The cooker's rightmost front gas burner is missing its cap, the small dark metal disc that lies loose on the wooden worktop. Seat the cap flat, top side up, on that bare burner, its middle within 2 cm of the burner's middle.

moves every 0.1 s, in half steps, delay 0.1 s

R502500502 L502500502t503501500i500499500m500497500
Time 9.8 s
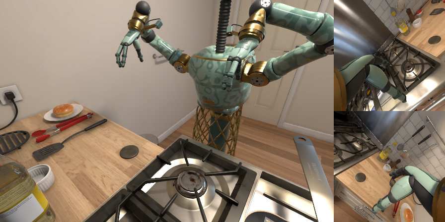C529 R466531409500600500438500422081t513490603i518589604m503590605e476513477 L546538361500600500562500578081t513510603i518411604m503410605e613513369

Lt517511495i501489495m500484496
Lt517516492i502490495m500484495
Lt517515491i502490495m500486495
Lt517508491i501489493m500491497
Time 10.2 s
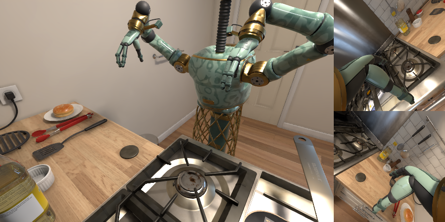C529 R466531409500600500438500422081t513490603i518589604m503590605e476513477 L546538361500600500562500578081t533520598i520400599m503393600e613513368

Lt517507491
Lt515505491
Lt512502494
Lt513500493
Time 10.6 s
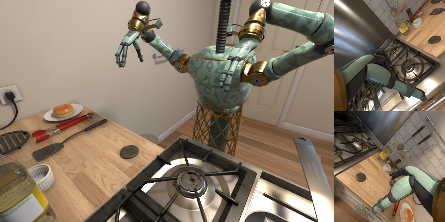C529 R466531409500600500438500422081t513490603i518589604m503590605e476513477 L546538361500600500562500578081t550525590i520393594m503389599e613513368

Lt512500493
Lt513500491
Lt513498490
Lt514497489
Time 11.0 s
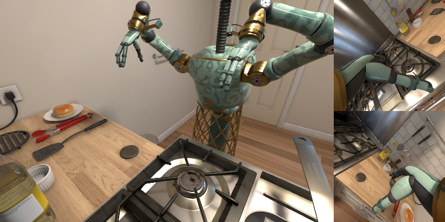C529 R466531409500600500438500422081t513490603i518589604m503590605e476513477 L546538361500600500562500578081t567523580i520393594m503389599e613513368

Lt512497490
Lt509497492
Lt509496491
L504500504t510496489
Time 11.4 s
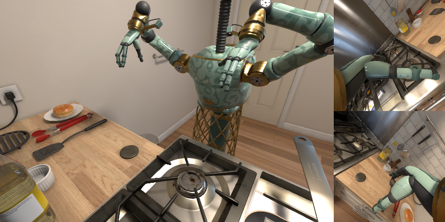C529 R466531409500600500438500422081t513490603i518589604m503590605e476513477 L546538361500600500562500578081t582518567i520393594m503389599e613513369

Lt508496491
Lt508496490
Lt505498492
hold
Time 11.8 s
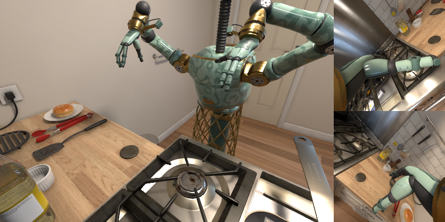C529 R466531409500600500438500422081t513490603i518589604m503590605e476513477 L547538361500600500562500578081t591511558i520393594m503389599e613513369

L498502502
L484512505500502502500
L468524508498506502500
L449536511498508502500
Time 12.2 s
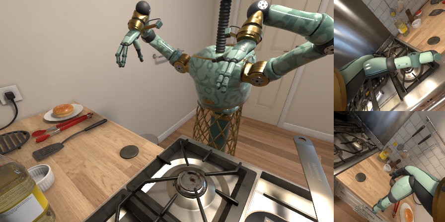C529 R466531409500600500438500422081t513490603i518589604m503590605e476513477 L541541362499600499564501576081t592512555i520393594m503389599e611513368

L435546514498510504500
L425552514496512504500
L421556515496514504500
L421556515498514504500
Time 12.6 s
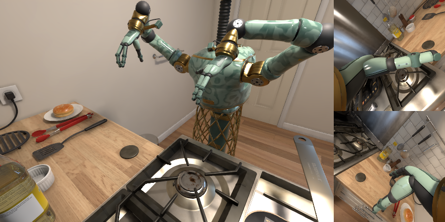C529 R465531409500600500438500422081t513490603i518589604m503590605e476513477 L524553364497600497571504570081t592512555i520393594m503389599e598512366

L423556514498512506500
L423554514496512506500
L423554514496514506500
L423556514498514506500
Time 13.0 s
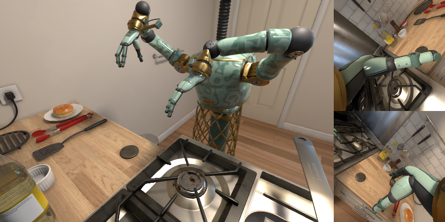C529 R465531409500600500438500422081t513490603i518589604m503590605e476513478 L508564367495600496577507564081t592512555i520393594m503389599e582514365

L423556514498514506500
L421556513496512506500
L423556512496512506500
L425558514496514506500
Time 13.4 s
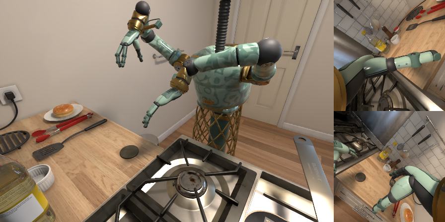C529 R465531409500600500438500422081t513490603i518589604m503590605e476512478 L490577370491599495582510556081t592512555i520393594m503389599e565522367

L427560512496514506500
L432566510496512506500
L438572510496512506500
L444578509496514506500
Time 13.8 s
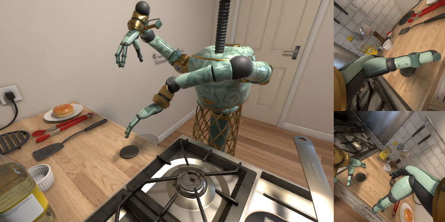C529 R465531409500600500438500422081t513490603i518589604m503590605e476512477 L472594373487599494588514546081t592512555i520393594m503389599e552534373

L452578509498512506500
L464566506498510504500
L476552503498508504500
L488534503498506504500
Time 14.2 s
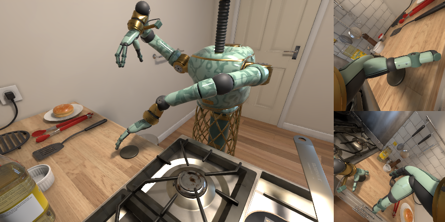C529 R465531409500600500438500422081t513490603i518589604m503590605e476512477 L463607374484599494591517539081t592512555i520393594m503389599e545548379

L496518502
hold
hold
hold
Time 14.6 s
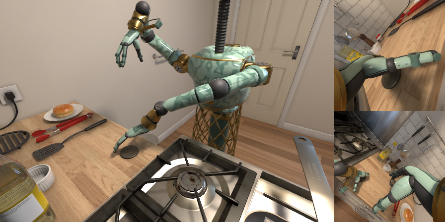C529 R465531409500600500438500422081t513490603i518589604m503590605e476512477 L463609374484598494591517538081t592512555i520393594m503389599e544551381

hold
hold
L510498501
L512498501
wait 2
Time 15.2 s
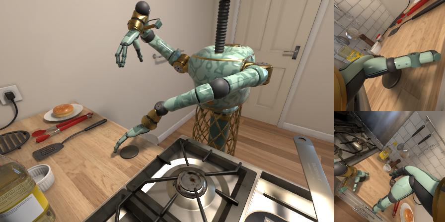C529 R465531409500600500438500422081t513490603i518589604m503590605e476512477 L463609374484598494591518538081t592512555i520393594m503389599e544550380

hold
L508516504
L510530503
L510526501498500500500
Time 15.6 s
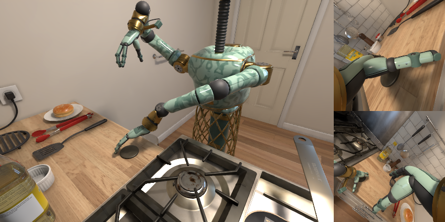C529 R465531409500600500438500422081t513490603i518589604m503590605e476512477 L463612374484598494591517538081t592512555i520393594m503389599e544552381

L510518503
L514508505500498500500
L520500507m500502500
L529498510502496496500m501505502e507496486
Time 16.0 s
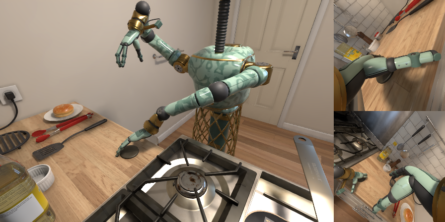C529 R465531409500600500438500422081t513490603i518589604m503590605e476512477 L465614375484598493590518539081t592512555i520392594m503387598e545553380

L535498512502494494500i501500500m501506502
L541498516502494496500m501507503
L545498517502494496500i501501501m500507504
L541498514502494496500i500500501m499506505
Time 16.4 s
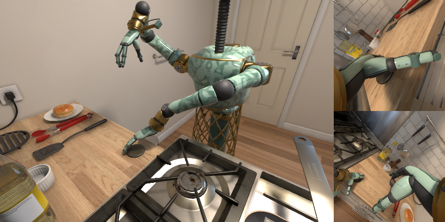C529 R465531409500600500438500422081t513490603i518589604m503590605e476512477 L473614378487599493589515544081t592512555i521392594m504390599e548549375

L531496510504496496500m498505505
L516488505504500494500m498504504
L502478498503504490500m498503502
L489470485505508488500m499500500
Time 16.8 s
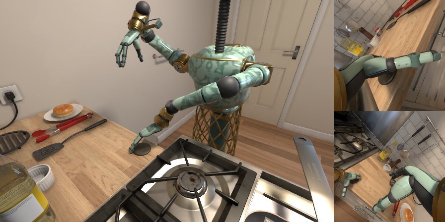C529 R465531409500600500438500422081t513490603i518589604m503590605e476512477 L475610378493600496590508543081t592512555i520394595m502393603e549546374

L481466477505508488500m500497497
L483474481504506492500m501497497
L491488488504504496500m501497498
L500496494502502498500m501498499
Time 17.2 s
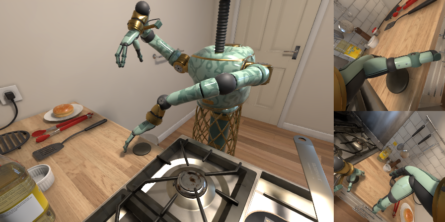C529 R465531409500600500438500422081t513490603i518589604m503590605e476512477 L471606374498600499592502539081t592512555i520394595m503390600e547545376

hold
hold
L506500502t492503512i498510506m500521506
L506504504t470506533i497517509
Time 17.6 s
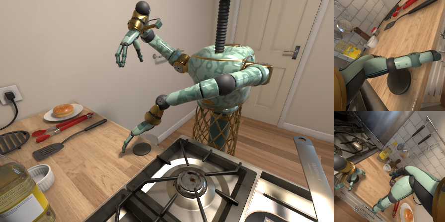C529 R465531409500600500438500422081t513490603i518589604m503590605e476512477 L471606374499600499592501539081t588515562i519399599m503400604e547545377

L506508504t444502542
L506510504t434495534m500505500
L506510504
L506508504500502502500
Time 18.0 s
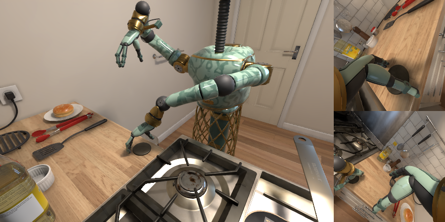C529 R465531409500600500438500422081t513490603i518589604m503590605e476512477 L471608374499600499592501539081t524514602i518411604m503410605e547546377

L506508502t489497501
L506510502
L506510502
L506510502
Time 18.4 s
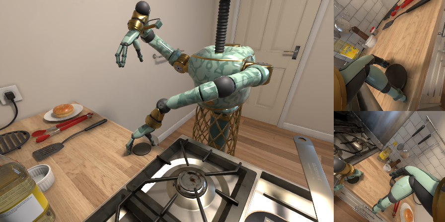C529 R466531409500600500438500422081t513490603i518589604m503590605e476512477 L471610374497600499592503538081t514511603i518411604m503410605e547548377

L504500502
Lt499500500m501501501
L506500500t499500500
hold
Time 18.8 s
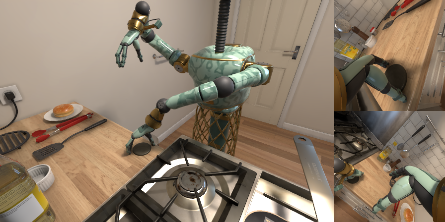C529 R465532409500600500438500422081t513490603i518589604m503590605e476512477 L471609374498600499592502538081t513511603i518411604m504410605e547548377

hold
hold
L506504502t499494502i500502501m499503500
L506506502t500484502i500511501m500512500
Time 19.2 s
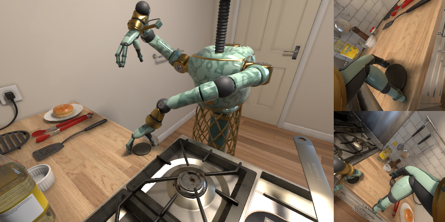C529 R465531409500600500438500422081t513490603i518589604m503590605e476512477 L471609374498600499592503538081t513510603i518411604m504410605e547548377

L506508502t500484501i500512501m500513500
Li500512500m500513501
L504508500t501493501i500499500m500500501
Lt501489502i500506501m500501500
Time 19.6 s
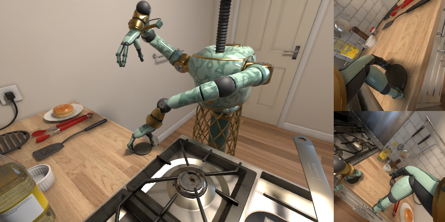C529 R466531409500600500438500422081t513490603i518589604m503590605e476512477 L472609375498600499592502538071t512503604i518419605m504419605e546548377

Lt501479502i500515502m500505501
Lt501470500i499520500m500507500
Li499518500
Lt502469499i499518500m500508500
L504508500t502468499i499518500
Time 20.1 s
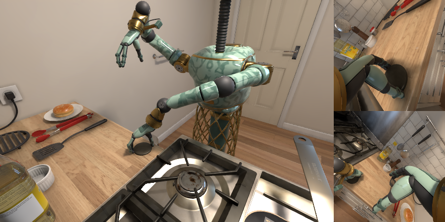C529 R466531409500600500438500422081t513490603i518589604m503590605e476512477 L472609375498600499592502538069t512503605i518422606m504421605e546548377

L504498500500498500500
L504484498500496500500
L502460500500492502500t502470499i500520500m500508500
L508438502498490502500
L520424495498488502500
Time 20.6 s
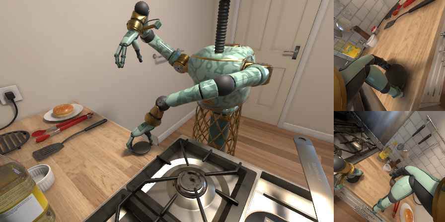C529 R465532409500600500438500422081t513490603i518589604m503590605e476512477 L471604374498600499591502542069t512502605i518421606m503421605e547542376

L533420482500486500500
L550442461500484500500
L563470442500484500500
L568490434500484500500
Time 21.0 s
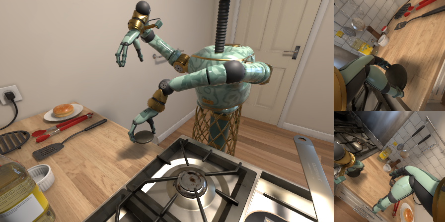C529 R466531409500600500438500422081t513490603i518589604m503590605e476512477 L481589366498600499584502554069t512502605i518421606m503421605e556532370

L570500434500484500500
L570502436500486500500
L571502438500486498500
L573502438500484498500
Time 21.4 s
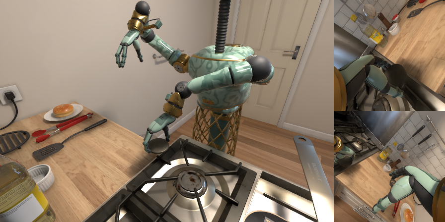C529 R465531409500600500438500422081t513490603i518589604m503590605e476512478 L496590351498600499578502563069t512502605i518421606m503421605e569529362

L571504438500484500500
L569506440500484500500
L563508442500486498500
L551512453500488498500e533518486
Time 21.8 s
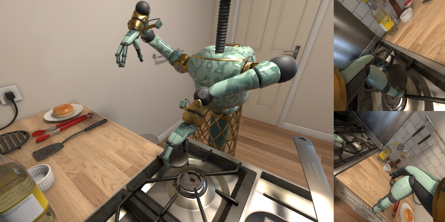C529 R466531409500600500438500422081t513490603i518589604m503590605e476513478 L508591338498600499571502571069t512502605i518421606m503421605e581529357

L540516466498490500500e523520489
L527512480498494500500
L516506491
L508502498
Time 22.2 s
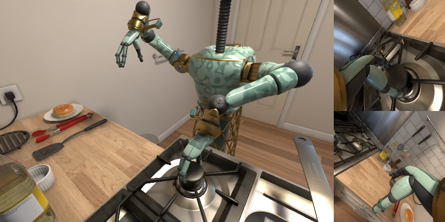C529 R466531409500600500438500422081t513490603i518589604m503590605e476512478 L516593331498600499566502575069t512502605i518421606m503421605e585532356

hold
hold
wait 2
Li498521500m501508500
L500500502
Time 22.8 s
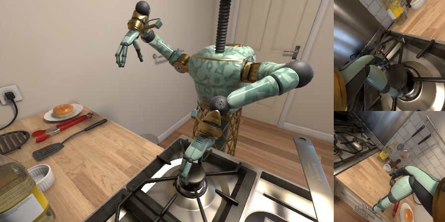C529 R466531409500600500438500422081t513490603i518589604m503590605e476512478 L516594331499600498566502575069t512502605i518421606m504421605e585532355

L498500504
L500500504
hold
hold
hold
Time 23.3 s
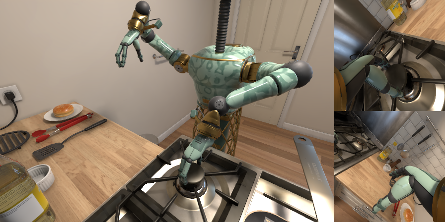C529 R466531409500600500438500422081t513490603i518589604m503590605e476512478 L515594331499600498566502575069t512502605i517421606m504421605e585532356

L502504502
L502506504
L502508504
L502510502
L504510502
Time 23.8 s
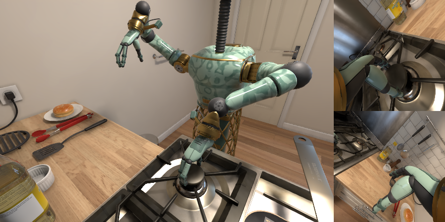C529 R466531409500600500438500422081t513490603i518589604m503590605e476512478 L515596331499600498566502575069t512502605i517421606m504421605e584533355

L504510502
L502510502
L502508504
L504508504
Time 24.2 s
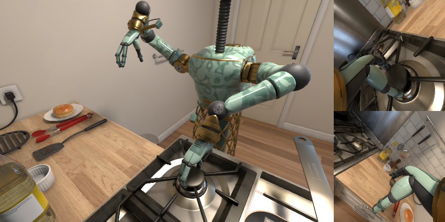C529 R466531409500600500438500422081t513490603i518589604m503590605e476512478 L515598331499600498566502575069t512502605i517421606m504421605e584534355

L504510502
L504510502
L502510504
L502510506
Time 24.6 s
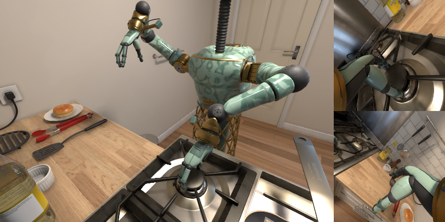C529 R466531409500600500438500422081t513490603i518589604m503590605e476512478 L515601331499600498566502575069t512502605i517421606m504421605e583535355

L502508506
L504508504
L504510502
L504512502
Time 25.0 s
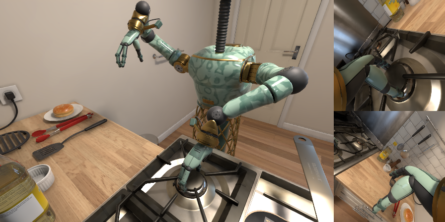C529 R466531409500600500438500422081t513490603i518589604m503590605e476512478 L515602332498600498566502575069t512502605i517421606m504421605e583536355

L504498502
hold
hold
hold
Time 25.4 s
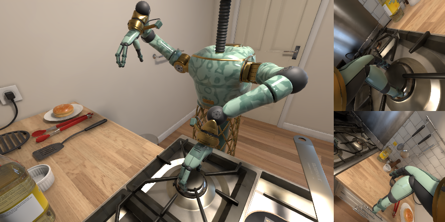C529 R465532409500600500438500422081t513490603i518589604m503590605e476512478 L515602332499600498566502575069t512502605i517421606m504420605e583536355

hold
hold
L502502502t501483501i500513501m500505500
Lt500497500i500502500m500501500
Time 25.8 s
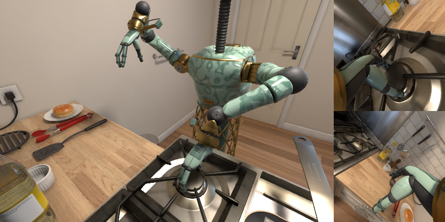C529 R466531409500600500438500422081t513490603i518589604m503590605e476512478 L515602332499600498566502575069t512502605i517421606m504420605e583536355

Lt500501500i500499500m500499500
L504500502t500502500i500497500m500497500
L504498502t500503500i500497500m500496500
L504496502t500505499i500495499m500492500
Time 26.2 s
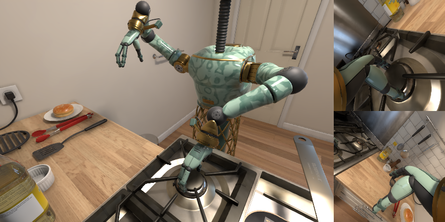C529 R465531409500600500438500422081t513490603i518589604m503590605e476512478 L515602332499600498566502575076t512505604i518417605m504417605e583536355

L502488502i500494499m500493500
L502480504t501503499
L504464504
L506450506t501501500
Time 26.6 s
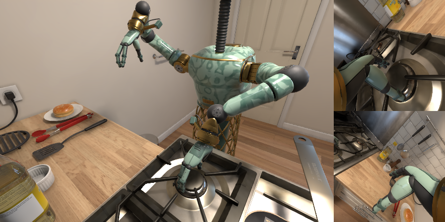C529 R466531409500600500438500422081t513490603i518589604m503590605e476512478 L515599332499600498566502575081t512509603i518411604m504411605e584533355

L513436513
L519430521
L526436529
L528450534
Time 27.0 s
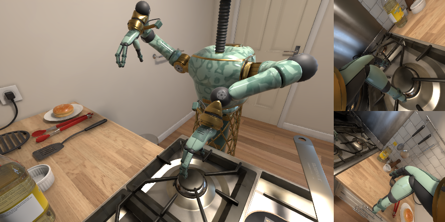C529 R466531409500600500438500422081t513490603i518589604m503590605e476512478 L518584335498600498566503575081t513510603i518411604m504411605e590525357

L524466531
L517478523
L511488511
hold
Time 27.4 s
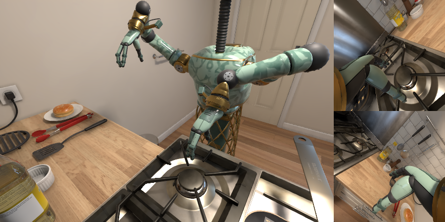C529 R466531409500600500438500422081t513490603i518589604m503590605e476512478 L522577341498600498566503575081t513510603i518411604m504411605e594522359

hold
hold
hold
hold
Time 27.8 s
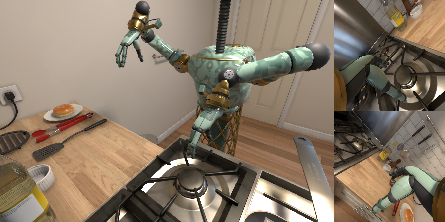C529 R465531409500600500438500422081t513490603i518589604m503590605e476512478 L522577340499600498566502575081t513510603i518411604m504411605e594522359

hold
hold
hold
hold
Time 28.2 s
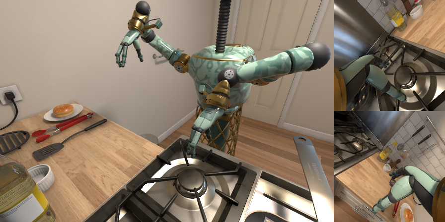C529 R466531409500600500438500422081t513490603i518589604m503590605e476512478 L522577340499600498566502575081t513510603i518411604m504411605e594522359

hold
hold
hold
hold
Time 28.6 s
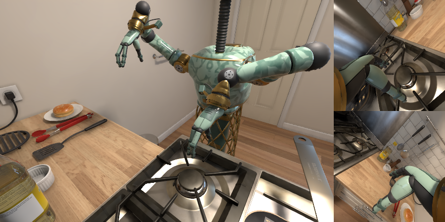C529 R466531409500600500438500422081t513490603i518589604m503590605e476512478 L522577340499600498566502575081t513510603i518411604m504411605e594522359

done
